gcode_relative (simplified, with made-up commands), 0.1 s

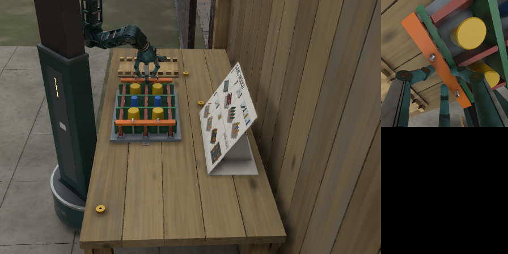R 168 -226 94, 0 0 -100, -97 24 0, 40, tips 0 -31 153, 20 12 155, -27 16 154. Base. Camera -1028 -1502 1054, 63 52 -58, 66 -75 5

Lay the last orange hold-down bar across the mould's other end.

G91 G1 X0.0 Y0.0 Z0.0 A0.0 B0.0 C0.0 S25.8
M100 (thumb) 0.0 -2.5 -0.6
M100 (index) 2.7 1.2 0.7
M100 (middle) -3.4 1.6 -0.2
